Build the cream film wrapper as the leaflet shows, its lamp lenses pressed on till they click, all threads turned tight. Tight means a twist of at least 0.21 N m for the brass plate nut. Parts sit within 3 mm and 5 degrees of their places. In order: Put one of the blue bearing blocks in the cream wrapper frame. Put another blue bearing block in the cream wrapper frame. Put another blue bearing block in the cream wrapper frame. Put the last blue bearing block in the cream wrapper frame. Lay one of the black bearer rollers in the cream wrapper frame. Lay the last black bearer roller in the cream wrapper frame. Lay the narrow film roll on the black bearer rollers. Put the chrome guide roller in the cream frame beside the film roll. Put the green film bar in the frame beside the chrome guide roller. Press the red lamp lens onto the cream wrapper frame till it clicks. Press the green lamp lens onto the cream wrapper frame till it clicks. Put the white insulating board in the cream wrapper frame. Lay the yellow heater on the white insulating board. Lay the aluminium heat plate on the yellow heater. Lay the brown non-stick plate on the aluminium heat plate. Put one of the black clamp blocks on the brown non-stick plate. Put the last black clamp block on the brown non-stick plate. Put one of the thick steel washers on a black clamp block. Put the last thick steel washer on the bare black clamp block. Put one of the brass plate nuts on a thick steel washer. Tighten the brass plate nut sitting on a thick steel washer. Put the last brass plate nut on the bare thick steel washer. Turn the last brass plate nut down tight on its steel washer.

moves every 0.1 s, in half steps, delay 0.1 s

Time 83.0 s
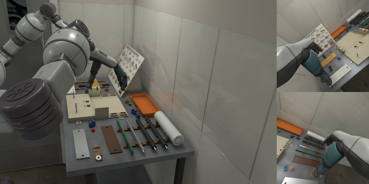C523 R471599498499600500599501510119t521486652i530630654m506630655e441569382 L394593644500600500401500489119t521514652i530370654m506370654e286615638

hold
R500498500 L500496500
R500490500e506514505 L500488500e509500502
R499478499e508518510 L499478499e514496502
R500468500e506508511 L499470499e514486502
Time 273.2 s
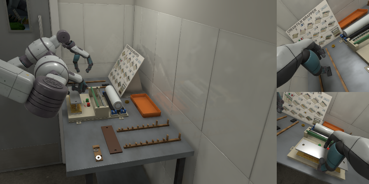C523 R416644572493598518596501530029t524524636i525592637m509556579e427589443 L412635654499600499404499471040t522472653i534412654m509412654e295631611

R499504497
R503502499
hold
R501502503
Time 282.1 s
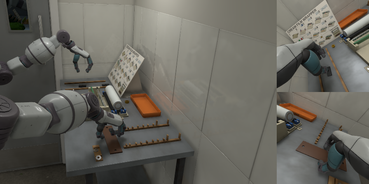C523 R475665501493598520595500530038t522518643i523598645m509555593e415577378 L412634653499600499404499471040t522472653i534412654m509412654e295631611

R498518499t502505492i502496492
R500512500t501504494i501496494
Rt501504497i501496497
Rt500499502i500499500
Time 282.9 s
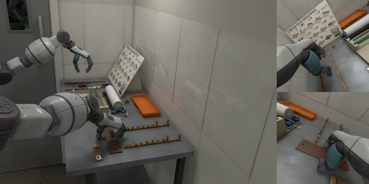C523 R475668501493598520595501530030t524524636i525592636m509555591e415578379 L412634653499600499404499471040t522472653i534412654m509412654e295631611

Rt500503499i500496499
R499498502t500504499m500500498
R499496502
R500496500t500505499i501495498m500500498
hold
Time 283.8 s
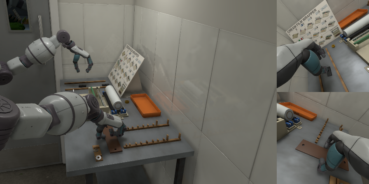C523 R475667501493598520595500530030t524524636i525592636m509555587e415578379 L412634653499600499404499471040t522472653i534412654m509412654e295631611

R500496500t501509498
hold
Rt500510497i501491497m500500499
R500498500
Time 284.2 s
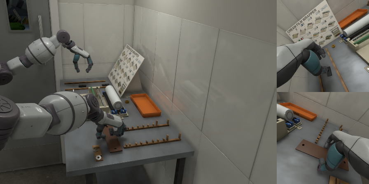C523 R475666501493598520595500530029t524524636i525592636m509555585e415578378 L412634653499600499404499471040t522472653i534412654m509412654e295631611

Rt500512497i501489497m500500498
hold
R500498500
R500484500t501513496i502488496m500500499
R500466500
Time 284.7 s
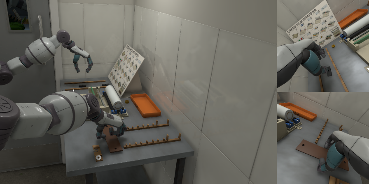C523 R475666501493598520595500530029t524524636i524592636m509555583e415578378 L412634653499600499404499471040t522472653i534412654m509412654e295631611

R501446498t501515496i502486496m500500499
R497434501e507466488
R489424510e510464494
R480426523t501516495i502485494m500501499e512472503
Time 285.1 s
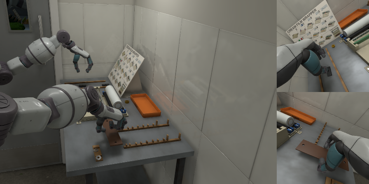C523 R475656501494598520596500530029t524524636i524592636m509555582e416573376 L412634653499600499404499471040t522472653i534412654m509412654e295631611

R466444543e515488518
R451466560t502518495i503484494m500500498e519504534
R445482570e520512544
R444490569t501519494i503483494e521518552
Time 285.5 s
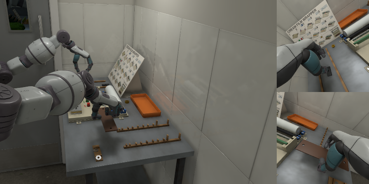C523 R468644509494598520595500530030t524524636i524592636m509556581e419570379 L412634653499600499404499471040t522472653i534412654m509412654e295631611

R443494571e520520553
R441496570t501520493i503482493m500501499e520522558
R444494569e519520559
R444494569e518520564
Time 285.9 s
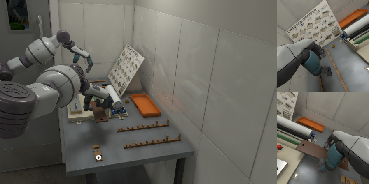C523 R456642524494598520596500530029t524524636i525592636m509555580e423574391 L412634653499600499404499471040t522472653i534412654m509412654e295631611

R443494571e517520566
R443494571e515520569
R442494568e513520573
R442492568e511518573
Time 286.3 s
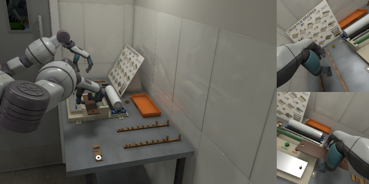C523 R443641540493598520595500530030t524524636i526592636m509556579e427579405 L412634653499600499404499471040t522472653i534412654m509412654e295631611

R444494569e508518577
R443494571e506516580
R441496570e504518581
R444492569e501516582
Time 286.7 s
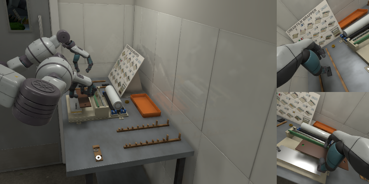C523 R431640555493598520595501530030t524524636i526592636m509556579e429583422 L412635653499600499404499471040t522472653i534412654m509412654e295631611

R447496564e499516578
R451500557e495514571
R464508542
R479514525
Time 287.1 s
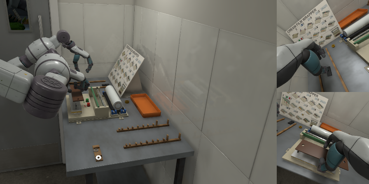C523 R419639569493598519595500530030t524524636i526592636m509556579e428587438 L412635654499600499404499471040t522472653i534412654m509412654e295631611

R492512509
hold
hold
hold
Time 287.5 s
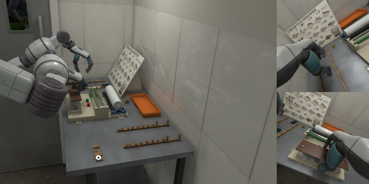C523 R416641572494598519595500530030t524524636i526592636m509556579e427589442 L412634653499600499404499471040t522472653i534412654m509412654e295631611

hold
R500504500
R498508499501502503500
R499510497
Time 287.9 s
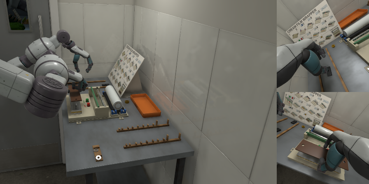C523 R416642572493598519595501530030t524524636i526592636m509556579e427589442 L412635654499600499404499471040t522472653i534412654m509412654e295631611

R501508498
R499508497502500501500
R498508499
R500510500
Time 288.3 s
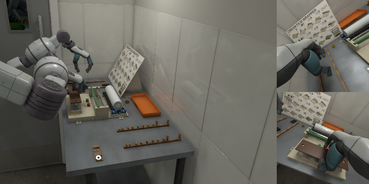C523 R416644572492598520596502529030t524524636i526592636m509556579e426590441 L412635653499600499404499471040t522472653i534412654m509412654e295631611

R500508500
R499506497
R502502497
R503502499
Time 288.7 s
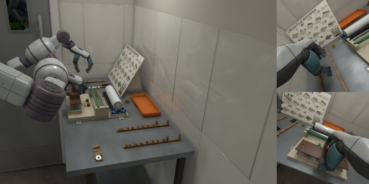C523 R416646571492598521596502529030t525524636i526592636m509556579e426592441 L412635654499600499404499471040t522472653i534412654m509412654e295631611

R503502502499502502500
R500504504e501496505
R496504502500500500500
R496500500
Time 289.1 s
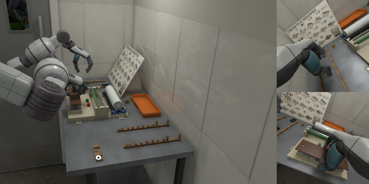C523 R416646572492598520596502528030t525524636i526592636m509556579e426591441 L412634653499600499404499471040t522472653i534412654m509412654e295631611

R496502495
R500502496
hold
R500502500
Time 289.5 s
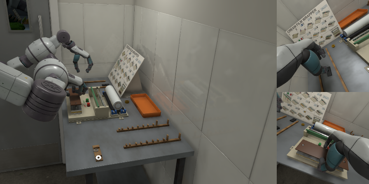C523 R416647572492598520596502529030t525524636i526592636m509556579e426591441 L412635654499600499404499471040t522472653i534412654m509412654e295631611

hold
hold
Rt502520493i501482494m500500499
hold
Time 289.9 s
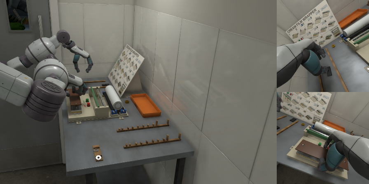C523 R416647572492598520596502529030t525524636i526592636m509556579e425592441 L412635653499600499404499471040t522472653i534412654m509412654e295631611

hold
R501500498
R501504498
R501508498
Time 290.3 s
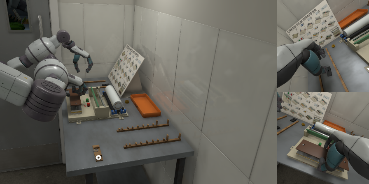C523 R416647572492598520596502529029t524525635i524593637m509556578e426592441 L412635654499600499404499471040t522472653i534412654m509412654e295631611

R499512497502502501500
R499512497
R501510498
R501510498
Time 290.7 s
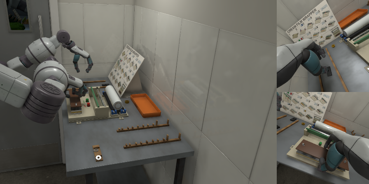C523 R416650572491597521596502529029t524525635i524593637m509556578e425593440 L412635654499600499404499471040t522472653i534412654m509412654e295631611

R499510497
R499512497
R501512498
R500510500e502500501
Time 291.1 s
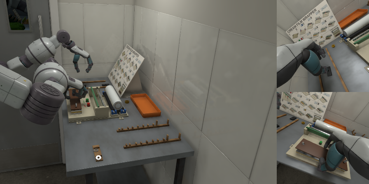C523 R416652572491597521596502529029t525525635i524593637m509556578e424594440 L412635654499600499404499471040t522472653i534412654m509412654e295631611

R498508499
R500508500
R500508500
hold
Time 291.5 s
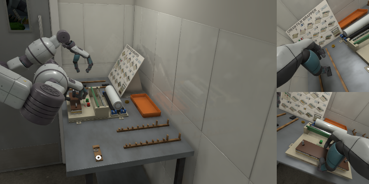C523 R416654572491597521596502529029t525525635i524593637m509556578e424595440 L412634653499600499404499471040t522472653i534412654m509412654e295631611

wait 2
Lt500505501i499494502m500505498
Lt500517503i496480503m498520485
Lt500529501i494472501m498531463
Lt500531499i492472498m500527452
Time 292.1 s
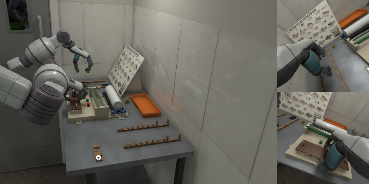C523 R416654572492597521596502529029t525525635i524593637m509556578e424595440 L412635653499600499404499471046t521478654i532404657m508420649e295631611

Lt501523497i493478496m501512463
Lt500514497i494488496m501502477
Lm501500490
Lm500500494
